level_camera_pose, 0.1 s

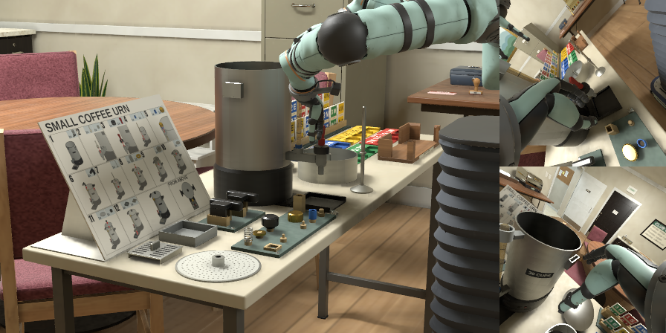R 158 209 2001, -31 93 -19, -93 -25 27, 81, tips 13 -10 103, 18 89 104, 3 90 105. L 145 356 1729, 1 100 1, -27 1 -96, 29, tips 13 -19 105, 20 -60 106, 5 -60 106. Base. Camera 548, 0 24 97, 100 0 0
R539552750469593481407475527081t500500500i500500500m500500500 L536589682501600501473501404029t500500500i500500500m500500500 B500500500

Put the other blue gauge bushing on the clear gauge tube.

L536601677500600500470500405029t500501500
